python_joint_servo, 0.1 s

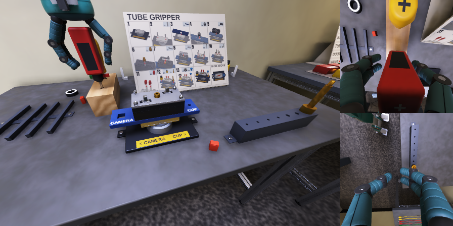R joints 78 96 -47 123 112 -100 37, 331 -330 275, -1 -1 -100, 97 24 -1, 17, tips 0 -18 146, 12 16 146, -12 16 146. L joints 113 55 -112 83 -63 67 -32, 532 215 152, 0 0 -100, 31 -95 0, 66, tips 0 42 145, 12 -41 147, -12 -41 147. Torso joints 483. Base. Head 0 38. Camera 195 0 232, 79 0 -61, 0 -100 0
right.servo_j([1.360, 1.674, -0.819, 2.152, 1.950, -1.743, 0.637])
right.gripper.move(0.017)
right.move_thumb(0.000, -0.018, 0.146)
right.move_index(0.012, 0.016, 0.146)
right.move_middle(-0.012, 0.016, 0.146)
left.servo_j([1.967, 0.961, -1.962, 1.447, -1.102, 1.173, -0.560])
left.gripper.move(0.066)
left.move_thumb(0.000, 0.042, 0.145)
left.move_index(0.012, -0.041, 0.147)
left.move_middle(-0.012, -0.041, 0.147)
torso.move(0.483)
base.move(0.000, 0.000, 0.000)
head.move(-0.002, 0.659)

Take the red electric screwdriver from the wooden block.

right.move_index(0.012, 0.015, 0.146)
left.servo_j([1.957, 0.958, -1.964, 1.449, -1.108, 1.160, -0.557])
left.move_thumb(0.000, 0.042, 0.146)
